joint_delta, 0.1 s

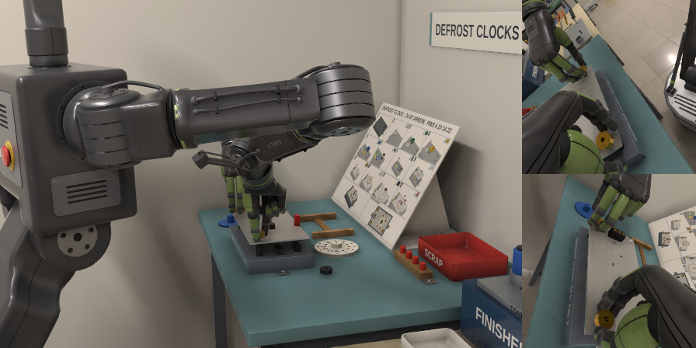R joints 98 37 -118 126 -135 46 -113, 395 -42 82, 1 0 -100, 73 69 1, 17, tips 15 29 124, 24 61 126, 6 61 125, -10 40 63, -21 39 57. L joints 54 35 -47 85 95 -95 -72, 456 149 85, 0 -1 -100, 39 92 -1, 38, tips 15 -22 124, 24 -72 125, 7 -79 126, -10 -40 66, -22 -39 60. Torso joints 442. Base. Camera -304 -1091 514, 54 80 -24, 82 -57 -3

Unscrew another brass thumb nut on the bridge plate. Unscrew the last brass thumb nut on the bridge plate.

R500500500500501501500486t501511497i498491497m500494497r500500498l501501497 L516478494463489498490485t500499499i500501500m499509499r500500499l501499499 B500500500
